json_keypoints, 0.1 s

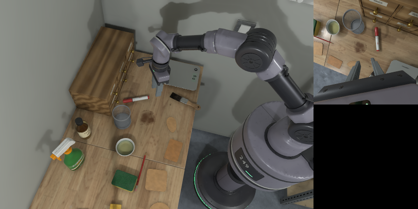R 345 -467 166, 8 8 -99, -19 -98 -9, 38. Camera 699 5 1069, -30 -39 -87, -85 52 6
{"arm": {"points": [335.8, -476.7, 284.8, 350.8, -439.1, 168.2, 339.5, -495.8, 162.9]}}

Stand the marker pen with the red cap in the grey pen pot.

{"arm": {"points": [337.2, -510.8, 249.5, 356.7, -473.8, 133.3, 343.1, -530.0, 127.7]}}
